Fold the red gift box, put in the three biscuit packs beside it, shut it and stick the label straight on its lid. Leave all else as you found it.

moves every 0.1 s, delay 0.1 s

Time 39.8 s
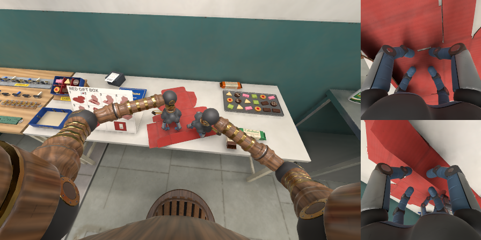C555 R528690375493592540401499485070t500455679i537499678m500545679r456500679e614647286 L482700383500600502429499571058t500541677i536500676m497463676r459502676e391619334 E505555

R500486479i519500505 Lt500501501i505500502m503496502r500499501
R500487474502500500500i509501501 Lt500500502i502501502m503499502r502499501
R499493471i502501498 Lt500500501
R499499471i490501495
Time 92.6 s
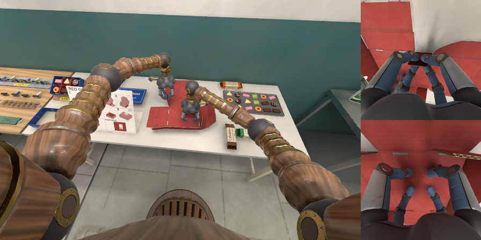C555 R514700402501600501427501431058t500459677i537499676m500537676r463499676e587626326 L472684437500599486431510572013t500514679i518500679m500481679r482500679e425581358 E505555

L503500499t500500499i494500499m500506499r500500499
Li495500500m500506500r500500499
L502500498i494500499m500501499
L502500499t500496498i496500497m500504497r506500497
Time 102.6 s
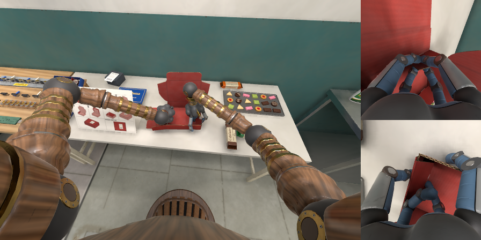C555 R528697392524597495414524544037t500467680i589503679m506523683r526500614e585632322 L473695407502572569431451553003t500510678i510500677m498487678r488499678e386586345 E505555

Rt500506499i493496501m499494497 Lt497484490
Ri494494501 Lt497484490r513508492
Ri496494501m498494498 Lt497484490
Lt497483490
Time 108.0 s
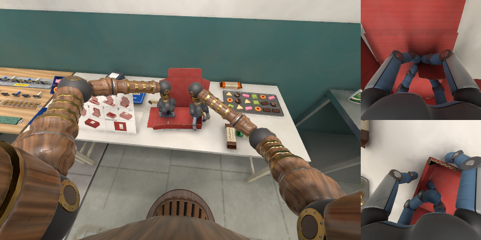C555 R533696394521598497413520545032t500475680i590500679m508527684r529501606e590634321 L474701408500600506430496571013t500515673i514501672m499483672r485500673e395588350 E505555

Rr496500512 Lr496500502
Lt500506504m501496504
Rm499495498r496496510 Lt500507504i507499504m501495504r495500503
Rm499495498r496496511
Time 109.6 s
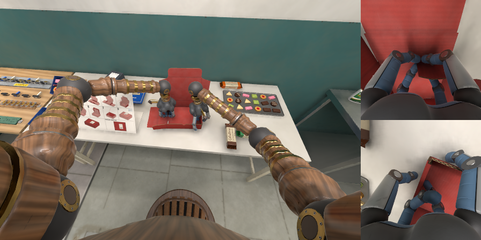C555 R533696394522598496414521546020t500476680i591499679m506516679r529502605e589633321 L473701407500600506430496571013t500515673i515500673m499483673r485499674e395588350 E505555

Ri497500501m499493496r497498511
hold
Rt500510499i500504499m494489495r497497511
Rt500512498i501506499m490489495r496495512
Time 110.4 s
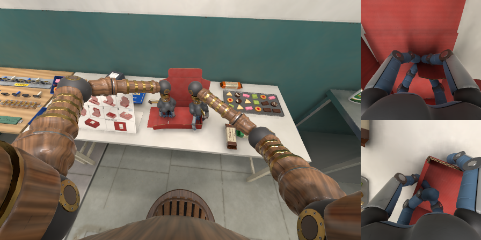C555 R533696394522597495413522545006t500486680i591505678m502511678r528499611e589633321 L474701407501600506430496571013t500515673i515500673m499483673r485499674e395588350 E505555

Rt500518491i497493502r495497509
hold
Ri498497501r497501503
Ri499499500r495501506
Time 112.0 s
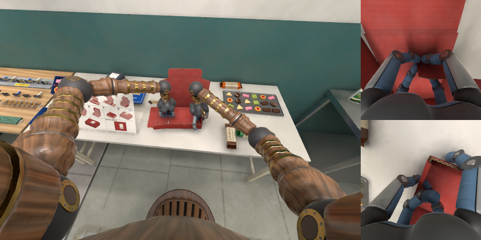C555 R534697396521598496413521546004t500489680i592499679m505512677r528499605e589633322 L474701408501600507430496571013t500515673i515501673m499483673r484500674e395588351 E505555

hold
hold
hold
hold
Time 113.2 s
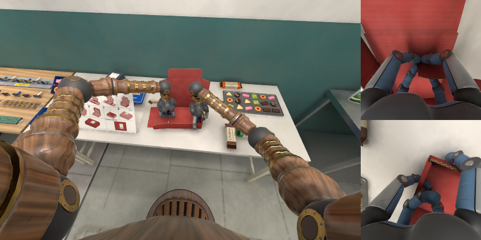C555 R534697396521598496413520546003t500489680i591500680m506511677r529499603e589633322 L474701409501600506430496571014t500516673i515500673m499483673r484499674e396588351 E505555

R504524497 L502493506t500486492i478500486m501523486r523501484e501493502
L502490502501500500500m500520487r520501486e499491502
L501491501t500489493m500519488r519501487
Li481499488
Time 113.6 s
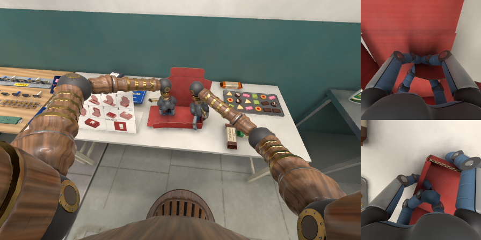C555 R534697395520598496413520546003t500488681i591500680m506511676r529498603e589633321 L474698409500600507430495571005t500512672i512501671m500488671r489499671e396586351 E505555

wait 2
Li482498487r519501487
R503523496
R503516496e500502499
R503508496
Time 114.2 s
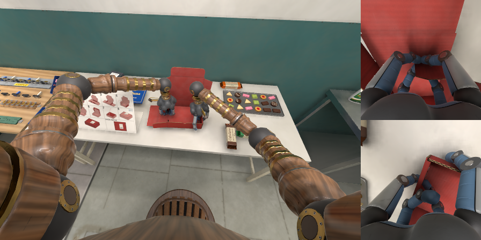C555 R534697395520598496413520546003t500488681i591500680m506511677r529498603e589633321 L474698409500600507430495571004t500513672i511501672m500488671r489499672e396585351 E505555

R503504497 Lm499518488
R503502497i500499498r497503511 L501498499i482497488
R505502496i502498497r496504512 L503498497
R508502495i503497497r496504512 L507499496i482497487
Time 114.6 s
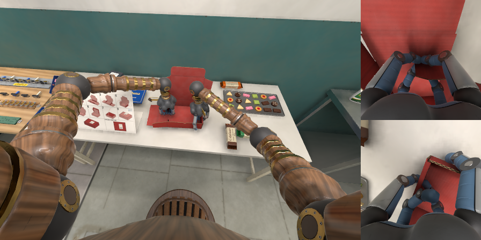C555 R534696393521598496413520546004t500489681i589501680m505512678r528498607e590633319 L474697408500600507430495571004t500512672i511502671m500489671r489499672e395585349 E505555

R513503494i501499500m491489494r496505512 L513500495r520501486
R519503493m491488494r496503512 L518500494i482496487
R524503492i498501501m491487493r496501511 L522500493
R526503491 L525500492e519504506
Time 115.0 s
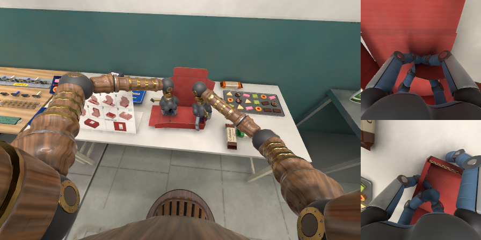C555 R539696392521598496414520546004t500489680i591499678m505513678r528503612e594634317 L479697407500600507430495571004t500512672i511501671m500489671r489499672e398585350 E505555

R527504491 L526500491t500490494e521502507
R527504491 L525500492e520502506
R525504491 L523500493
R521504492 L519500494
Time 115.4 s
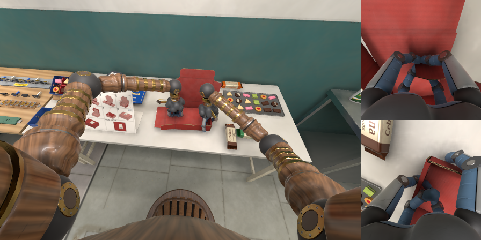C555 R550696389521598496413520546004t500489680i590500678m505513679r528503613e601636311 L490697404500600507430495571004t500512672i511501671m500489671r489499672e405586353 E505555

R515504494 L513500495
R510504496 L509500497
R506508497
R503513498 L501500499
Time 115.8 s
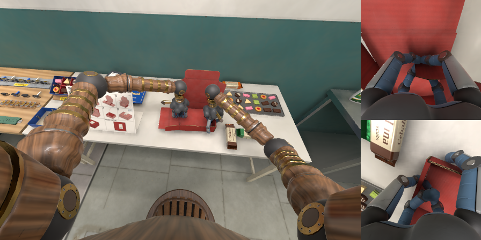C555 R556696387521598496413520546004t500489680i590500678m505513679r528503613e605637308 L496697402500600507430495571004t500512673i511501671m500489671r489499672e410587354 E505555

Rr497496502
Rr496496503
Rr495496504
Rr495496508
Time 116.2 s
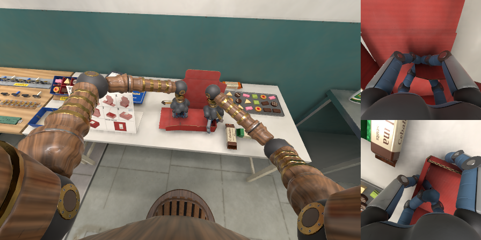C555 R557697388521598496413521546004t500489680i590500678m505512678r527502609e605637308 L497697403500600507430495571004t500512672i511501671m500489671r489499672e411587355 E505555

Rt500497499m500506501r496495512 Li482495488m500518487
Rt500492500r496495512
R504512497t500492500m500506501
Rt500491500i500501501m500506501r496496512
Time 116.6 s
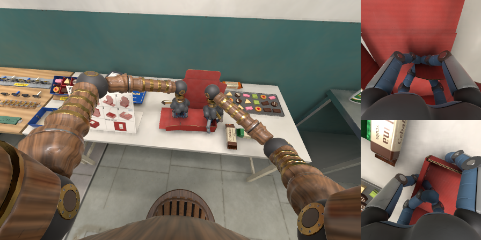C555 R556697388522597496413521545011t500484680i590499678m505514678r526500608e605637309 L497697402500600507430495571004t500512672i511501672m500489671r489499672e411587355 E505555

Rt500491500m500506500r496498512
Rt500490500i499503502m500506500r496500512
Rt500495500i498503501m500506500r496502512
Ri497503501m500506500r496504512
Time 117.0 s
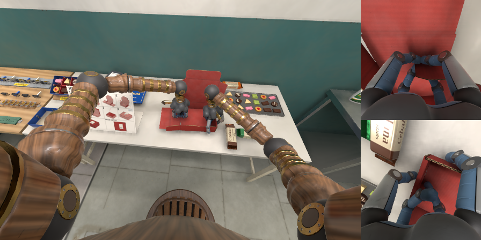C555 R556697388522597496414522545029t500473680i591500679m505521678r527498610e605637309 L497697402500600507430495571004t500512672i511501672m500489671r489499672e411587355 E505555

Ri495501500m500504499r496504512
Ri496499499r496504512 Li482494487m499519487r521501485
R503512497498500502500i498496499
Ri498494498r496501512
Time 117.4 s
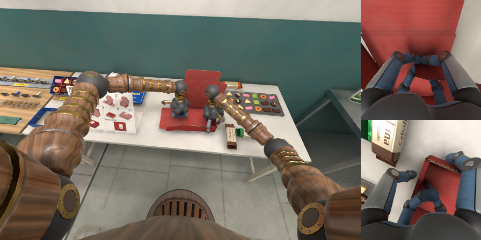C555 R557697388522598497414521546036t500471680i590502679m505526677r527501610e605637308 L496697403500600507430495571004t500512672i511501672m500489671r489499672e410587355 E505555

Ri499494499r496499512
L501501499t500493496i486496491m499515490r516501489
Ri502505501r497497504 L500504499t500498499i495498497m500505497r506500497
R502511497i501505501r495496506 L500507500t500501500i501500500m500499500r499500500
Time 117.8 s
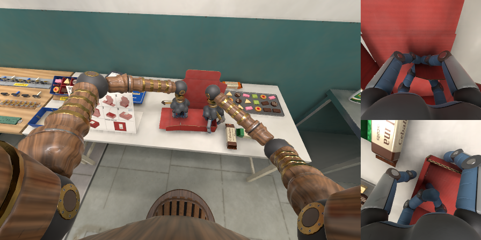C555 R557697388522598497414521546036t500471680i589495678m505527677r528501611e605637308 L497697403500600507430495571004t500512673i511501672m500488671r489499672e411587355 E505555

R503506497r495496507e501497502 L501507500t500501500i501500500m500499500r499500500
R503498497i499502501r496497510e507491505 L501505499t500502500i501499500m500499500r499501500
R503488496i498502501r496499512e512484508 L501501498t500502500i502499500m500498500r498501500
R501478495i499500500r498502509e515479511 L500496498t500503500i504499500m500497500r496501500
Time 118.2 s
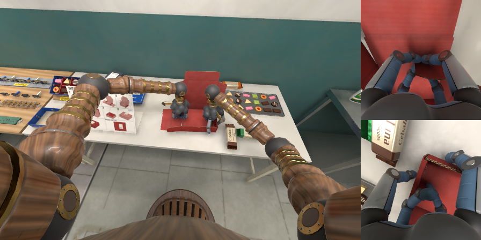C555 R557696387522597496414522546036t500471680i590500679m505527677r525497614e606635309 L496700402500600507430495571009t500514673i514502672m500486672r487497673e411589354 E505555

R500469495t500501500i500499500m499500501r501503501e518472514 L500488498
R499466495t500501499m497500501r502503495e518466517 L499480498i503499500r497501500
R499466496m496500501r503501493e518462518 L499466496i501499500r499501500
R499469497t500501499e515463517 L498456491500500499500t500505502i505499502m500495502r495501502e489476502
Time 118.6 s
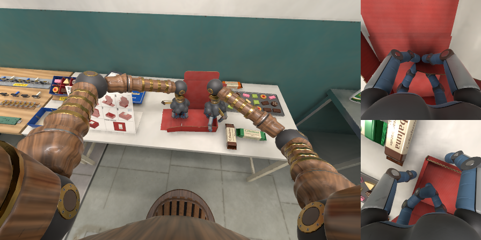C555 R557685385521598495414521546036t500472680i589500679m504527678r524500619e614624313 L496696402500600507430495571014t500517673i517501672m500483672r483498673e409586354 E505555

R500481498r501500497e508476511 L491458482503500494500t500509504i508499504m500491504r492501504e467479493
R500493498 L482467476505499489500t500509504i509500505m500490505r491501505e447489482
Rm499500501 L478479476506499486500t500507503i508500504m500492504r492501504e442499475
L480489481505500487500t500504502i505500503m500495503e451507474
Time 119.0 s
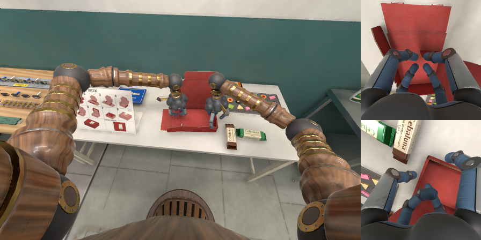C555 R557677385521598495413521546035t500472679i590500679m501527678r526500614e619614317 L492679395508599512429497570029t500525677i524500676m500476676r476499676e393577350 E505555

L489496489503500492500t500503501r497500501
L497499496i502500501m500498501
hold
Lr499500500
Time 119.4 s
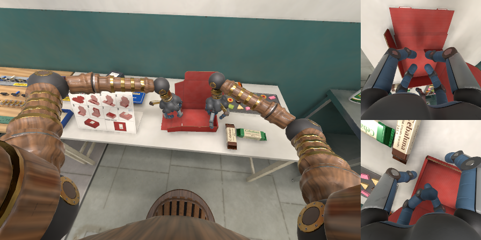C555 R557676385521598495413521546035t500472679i590500679m500527679r526500614e620614318 L488675391521596518429502570038t500529678i529500679m500471679r471500678e381579343 E505555

Lt500505500i506500499m500506500r506500500
Li507500499r511500496
Li514500504m500506500r513500493
Li514500504m500506500r513500493
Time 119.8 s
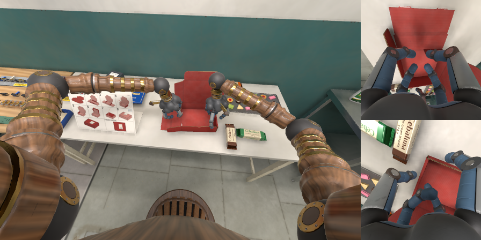C555 R557676385520598495413521546035t500472679i590500679m500527679r526500614e619614317 L488675390520596517429503570039t500533678i533500678m500474679r476500678e380578342 E505555

Li514500504m500506500r513500493
Li513500502m500506500r512500492
Li513500502m500506500r512500492
Li512500501r512500491
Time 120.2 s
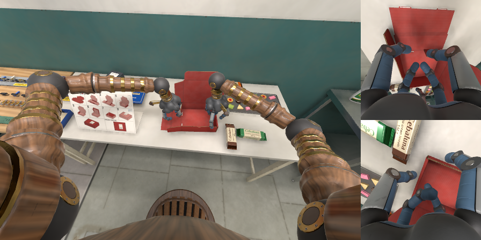C555 R557676385520598495413521546035t500472679i590500679m500527679r526500614e619614317 L488676391520596517429503570034t500534678i549500683m500481679r492500669e380578343 E505555

Li511500500r511500491
Li510500499r511500490
Li510500499r510500490
Li510500499r510500490
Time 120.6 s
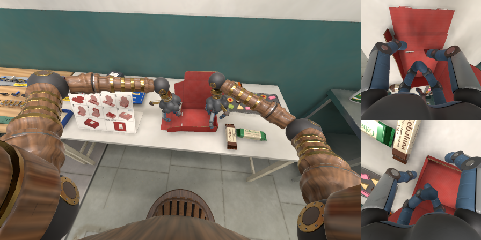C555 R557676385520598495413521546035t500472679i590500679m500527679r526500614e619614318 L488676391520596517429503570030t500534678i563500683m500485679r505500658e380578343 E505555

Li511500499r509500490
Li511500499r509500489
Li511500499r508500489
Li510500498r508500489
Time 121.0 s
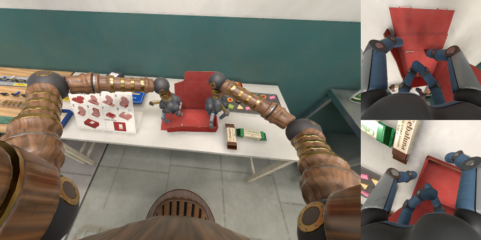C555 R557676385520598495413521546035t500472679i590500679m500527679r526500614e619614317 L488676391520596517429503570030t500534678i575500682m500485679r516500646e380578343 E505555

L500499499i509500497r507500488
Li508500498r506500489
Lr504500491
Lr502500493
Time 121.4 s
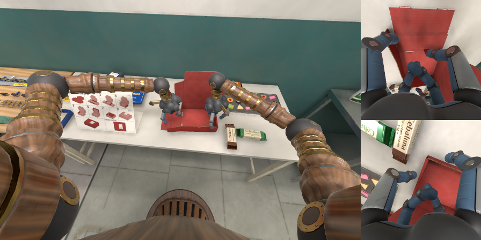C555 R557676385520598495413521546035t500472679i590500679m500527679r526500614e619614317 L488675391520596517429503570030t500534678i586500680m500485679r525500632e380578343 E505555

Lr501500494
R501500503501503501500t500496500i495500500m500505500r459500557e500496503 L498498496499497498500r500500495
R503500509502508504500i490500500r442500565e504490503 L495498491498492495500r500500495
R504499516504512507500i489500500e505492501 L492498485497487491500r500500495
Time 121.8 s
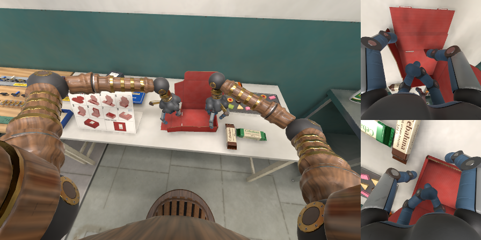C555 R557677385520598495414520547036t500472679i589500679m500528679r523500625e619613318 L488675390521596517427504569030t500534678i589500679m500485679r527500624e379579342 E505555

R506499521505516509500i489500500e503501497 L490498481495482488500r500500495
R505500520505516509500i489500500 L490498479494480487500r499500495
R504500516504513507500i488500500 L492499480494479486500r499500496
R503500510503508504500i488500500 L495501482494479486500r499500496
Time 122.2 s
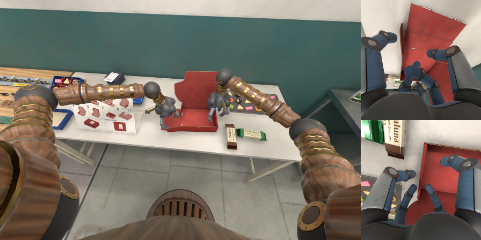C555 R559677394507600498425507566044t500468679i575500679m500532679r469500678e621613316 L484675383532593517415521548030t500534678i589500679m500485679r527500618e367587331 E505555

R501500504502504502500i488500500 L499503483494479487500
Ri488500499m500500499 L502505484494480487500r500500498
Ri488500499 L504506484495480486500r500500499
Ri488500500 L505504483495479486500
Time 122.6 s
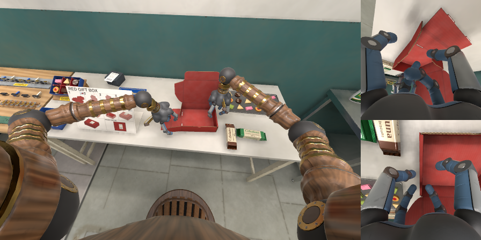C555 R559677397503600500430502572044t500468679i561500679m500532679r468500679e622614315 L484676376545587522411542516030t500534678i589500679m500485679r526500614e359603315 E505555

Ri489500500 L504502482494479487500
R501505498i489500500 L502499482494479487500
R501516499i488500500 L501497482494479487500
R500527499i489500500 L501501483495480487500
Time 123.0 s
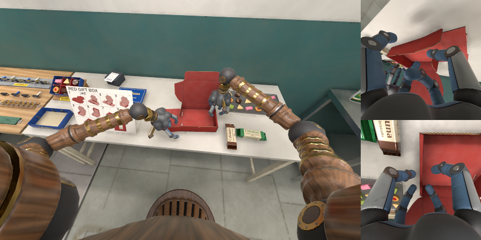C555 R559678397503600500430502572044t500468679i548500679m500532678r468500679e622615315 L486677369554579531422560484030t500534678i589500679m500485679r526500614e358622295 E505555

R500534499i489500500 L502510487495481488500
R500535499t500502499i499500499m500498499r503500499e493511497 L503518494496486491500
R500530499t500500499i494500500m500500501r500499500 L504523501498493495500
R500524499r500499500 L503520504
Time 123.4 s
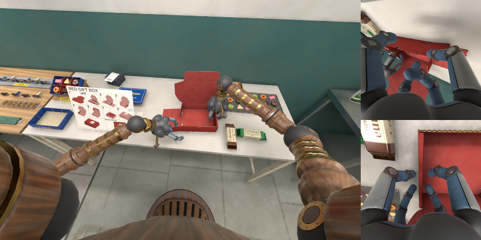C555 R559692398503600500430503572043t500469679i536500679m500532678r468500679e619620314 L487680365557571541441570460030t500534678i589500679m500485679r526500614e362638275 E505555

R500517499m500501501r499500501 L501509502
R500512499 L499501503500504501500
R501512498 L497498509500509501500
R502514498t500500501 L496498516500512500500
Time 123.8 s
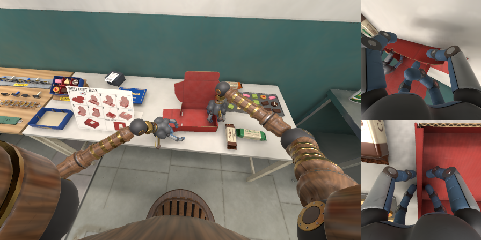C555 R559699398503600500430502571042t500468678i532499678m499530678r468500679e617623313 L487685367558571540442571460030t500534678i589500679m500485679r526500614e363639276 E505555

R502514499 L498499520500514500500
Ri501502502m503503502 L501498523500515500500
Ri502503503m503504503 L506497524500517500500t500501501
Ri502504504 L511497524500519500500
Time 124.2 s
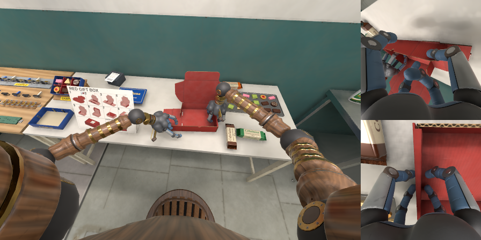C555 R559700399501600500430501572041t500468679i531498677m498529677r468500679e618624313 L487685375565571527435570472030t500534678i589500679m500485679r526500614e359625294 E505555

Rm504505504 L515496524500519500500t500500501
Rm504506504 L520496521500519500500t500498500
Ri503505504m505506504 L525497517501518499500t500496499
Rm505507504 L522497511501513499500t500495498e524498527
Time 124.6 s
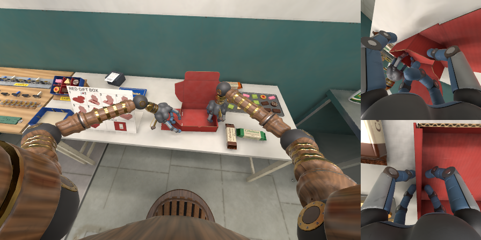C555 R559700399501600500430501571041t500468679i531498677m498529677r468500679e618624313 L493684385570571507429570492031t500536680i589500679m500485679r526500614e365614315 E505555

Ri503505504m505507504 L512498504500506500500t500496497
Ri503505504m505507504 Lt500497497
Ri503505504m505508504 Lt500500498
Ri503505504 Lt500503499
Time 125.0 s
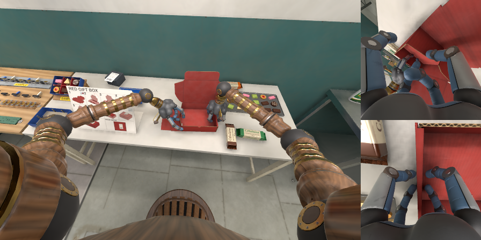C555 R559699399500600500430500571042t500468679i531499678m499530678r468500679e617623313 L498683387571571499429571501027t500532677i589500679m500485679r526500614e371613322 E505555

Ri503505504m506508504 Lt500505501
Lt500506503
Ri504505504m506508504 L502501501t500504505
Ri504505504m506509504 Lt500501505
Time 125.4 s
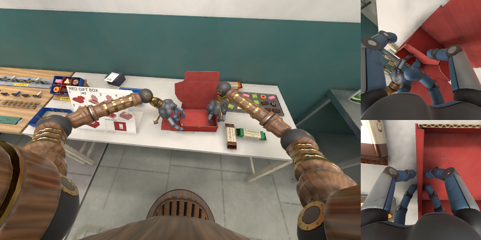C555 R559699399501600500430501572043t500468679i531500679m499531679r468500679e618623313 L498683387571571499429571501032t500536678i589500679m500485679r526500614e371613322 E505555

Lt500496503
Rm507509504 Lt500493499
Lt500491496
Lt500498496
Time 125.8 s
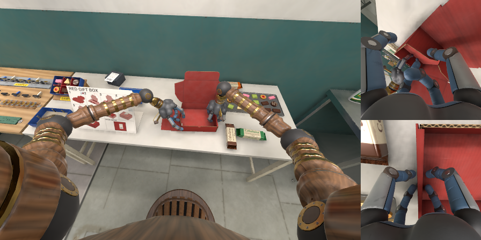C555 R559699399501600500430501572043t500468679i531500679m499531679r468500679e618623313 L498683388571571499429571501031t500535682i589500679m500485679r526500614e371613322 E505555

Rm507509504 L505500501t500505497
Ri505506503 L516500503t500508498
Rm505509504 L527500502t500509498
L532500498t500505499
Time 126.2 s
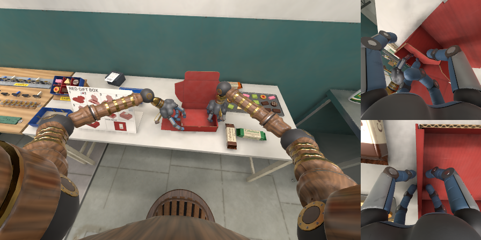C555 R559699399501600500430501571043t500468679i531499679m502531679r468500679e618623313 L501683388571571499429571501032t500536678i589500679m500485679r526500614e373614324 E505555

Rm502509504 L531500492t500500501e516499513
L527501487t500492503e512499510
Ri505506503m501510504 L523501484e509501506
Rm500510504 L518501483
